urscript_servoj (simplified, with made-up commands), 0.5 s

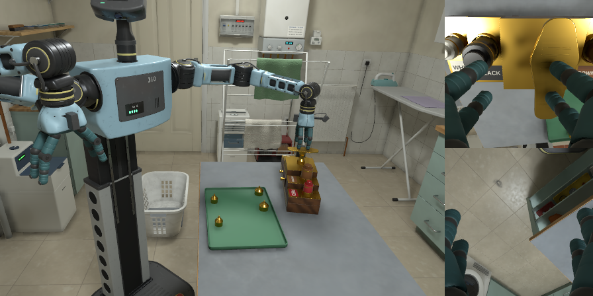R joints 28 112 -8 123 118 -96 -62, 326 -373 393, 0 0 -100, 0 100 0, 112, tips 19 -66 131, 19 66 131, -19 66 131, -19 -66 131. L joints 80 71 -84 70 -92 85 -61, 487 522 202, 1 0 -100, 51 -86 1, 60, tips 19 38 131, 19 -38 131, -19 -38 131, -19 38 131. Torso joints 827. Base. Camera 936 -655 707, -54 74 -41, 80 60 4
right: servoj([0.4887, 1.9568, -0.1380, 2.1534, 2.0669, -1.6829, -1.0822])
right: rq_move(0)
right: set_thumb([0.019, -0.066, 0.131])
right: set_index([0.019, 0.066, 0.131])
right: set_middle([-0.019, 0.066, 0.131])
right: set_ring([-0.019, -0.066, 0.131])
left: servoj([1.3911, 1.2473, -1.4662, 1.2207, -1.5982, 1.4813, -1.0596])
left: rq_move(117)
left: set_thumb([0.019, 0.038, 0.131])
left: set_index([0.019, -0.038, 0.131])
left: set_middle([-0.019, -0.038, 0.131])
left: set_ring([-0.019, 0.038, 0.131])
set_torso([0.827])
set_base([0.000, 0.000, 0.0000])

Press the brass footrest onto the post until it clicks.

right: servoj([0.4529, 1.9524, -0.1036, 2.1450, 2.0659, -1.6851, -1.0761])
left: servoj([1.3589, 1.2233, -1.4811, 1.1859, -1.5954, 1.4429, -1.0707])
left: set_thumb([0.019, 0.039, 0.131])
left: set_index([0.019, -0.039, 0.131])
set_torso([0.826])
set_base([0.000, 0.000, -0.0001])
